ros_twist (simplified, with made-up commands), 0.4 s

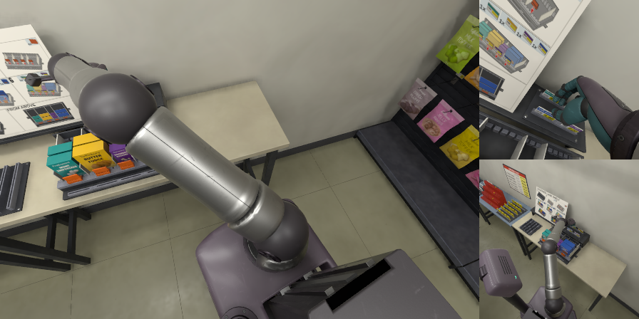R 749 264 161, 18 1 -98, 97 -18 17, 12, tips 15 33 124, 24 60 125, 6 60 125, -10 40 66, -21 39 59. Base. Camera 3 124 694, 45 -24 -86, -47 -88 0

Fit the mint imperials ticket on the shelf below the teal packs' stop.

twist: {linear: {x: 0.095, y: -0.022, z: -0.051}, angular: {x: -0.07, y: -0.10, z: 0.01}}
gripper: {position: 0.012}
thumb: {thumb_x: 0.000, thumb_y: 0.000, thumb_z: 0.000}
index: {index_x: 0.000, index_y: 0.000, index_z: 0.000}
middle: {middle_x: 0.000, middle_y: 0.000, middle_z: 0.000}
ring: {ring_x: 0.000, ring_y: 0.000, ring_z: 0.000}
little: {little_x: 0.000, little_y: 0.000, little_z: 0.000}
cmd_vel: {linear: {x: 0.000, y: 0.000}, angular: {z: 0.000}}
